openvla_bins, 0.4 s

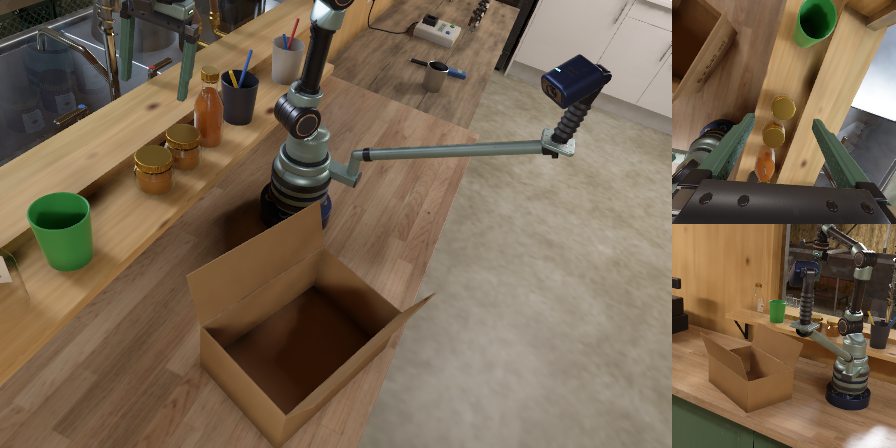R -286 -223 782, -31 74 60, -94 -33 -8, 80. Camera 1762, 20 -70 -69

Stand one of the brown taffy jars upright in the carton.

120 145 155 98 147 168 255
